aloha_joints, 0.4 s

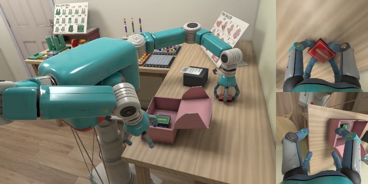R joints 114 63 -104 110 134 -58 -17, 400 -130 135, -15 37 -92, 38 88 29, 89, tips 0 -52 123, 51 0 123, 0 51 123, -51 0 123. L joints 74 73 -75 90 94 -80 -40, 500 395 15, 0 -1 -100, -31 95 -1, 45, tips 0 29 123, 34 0 123, 0 -30 123, -35 0 123. Torso joints 380. Base. Camera 749 -489 609, -59 62 -52, 76 64 -11
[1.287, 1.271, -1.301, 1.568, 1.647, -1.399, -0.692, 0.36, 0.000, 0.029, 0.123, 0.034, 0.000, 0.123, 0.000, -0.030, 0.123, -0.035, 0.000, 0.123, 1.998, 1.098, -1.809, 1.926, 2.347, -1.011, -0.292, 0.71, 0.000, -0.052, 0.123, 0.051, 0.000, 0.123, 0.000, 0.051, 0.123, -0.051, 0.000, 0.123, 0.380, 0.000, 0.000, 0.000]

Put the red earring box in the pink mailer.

[1.321, 1.287, -1.280, 1.572, 1.670, -1.448, -0.693, 0.24, 0.000, 0.023, 0.122, 0.025, 0.000, 0.120, 0.000, -0.022, 0.121, -0.026, 0.000, 0.121, 1.998, 1.098, -1.809, 1.926, 2.347, -1.011, -0.292, 0.71, 0.000, -0.052, 0.123, 0.052, 0.000, 0.123, 0.000, 0.051, 0.123, -0.052, 0.000, 0.123, 0.380, 0.000, 0.000, 0.000]
